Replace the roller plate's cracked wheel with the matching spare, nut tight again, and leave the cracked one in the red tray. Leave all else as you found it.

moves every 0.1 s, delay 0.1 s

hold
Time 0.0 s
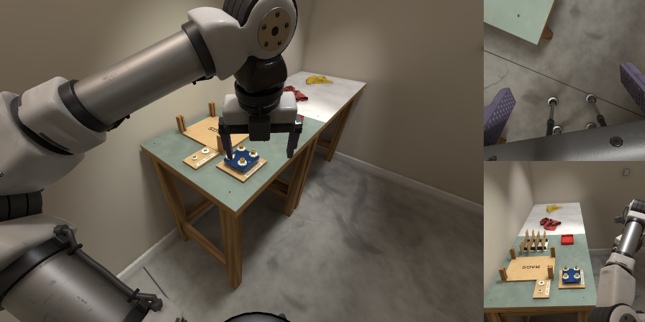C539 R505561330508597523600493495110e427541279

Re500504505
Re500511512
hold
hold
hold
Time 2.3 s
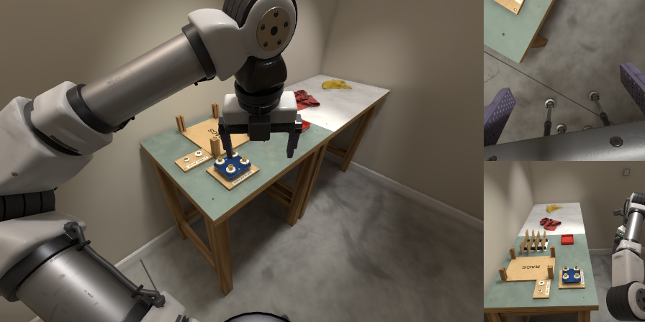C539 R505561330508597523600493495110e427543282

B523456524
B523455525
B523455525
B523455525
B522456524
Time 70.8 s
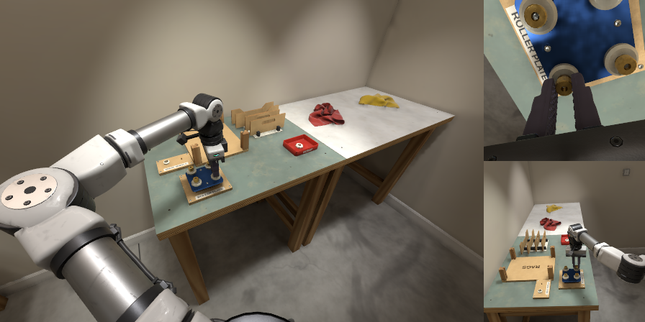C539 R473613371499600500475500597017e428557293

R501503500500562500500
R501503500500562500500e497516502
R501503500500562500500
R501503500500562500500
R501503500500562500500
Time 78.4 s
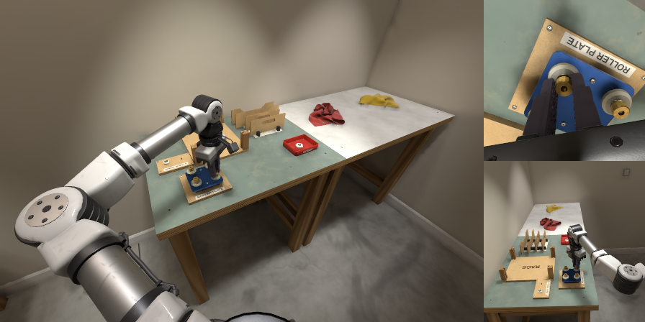C539 R472614371500600500452500412017e426569295

R502500500500561500500e501494500
R502500499500561501500
R501500499500561501500
R501500499500562501500
R501500499500548500500
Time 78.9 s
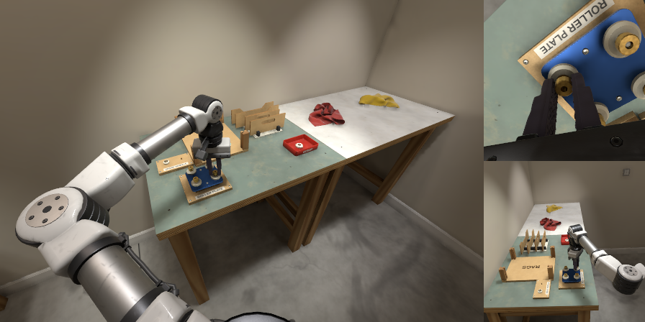C539 R473614371500600500400500505017e426570295

R501500499499524500500
hold
hold
R500500499500500500510
R500500499500500500506
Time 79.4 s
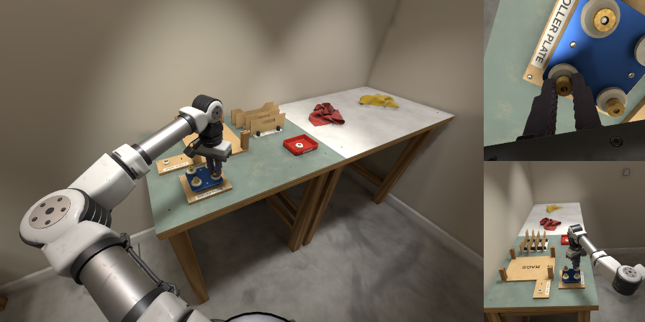C539 R473614371500600500407500537017e426571296

hold
hold
R500500500500495500500
R500500500500475500500
R500499500500453500500
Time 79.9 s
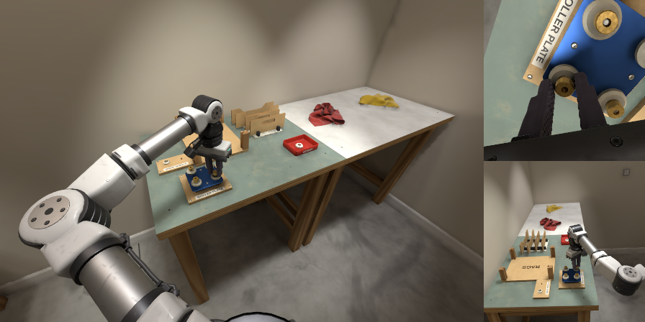C539 R473614371500600500406500535023e426571296

R500499500500441500500
R500500500500439499500
R500501500500439499500
R500500500500439499500
R500499500500439499500
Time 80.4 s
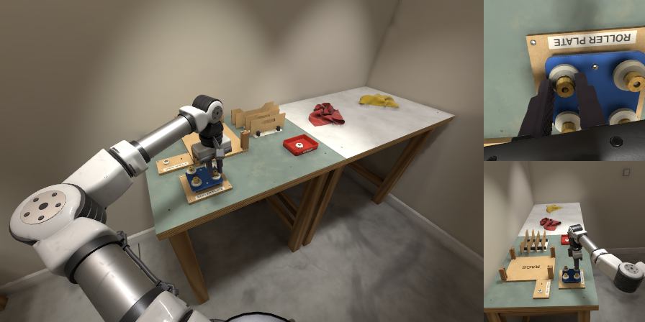C539 R473614371500600500427500432023e426567295

R500500500500439499500
R500500500500438499500
R500500500500438500500
R500500500500439499500
R500500500500439499500
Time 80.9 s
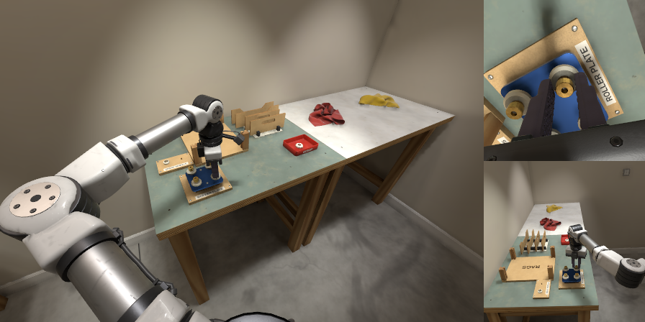C539 R473613371500600500530500405023e426562294

R500500500500439499500
R500500500500439500500
R500500500500439500500
R500500499500439499500
R500499500500439499500
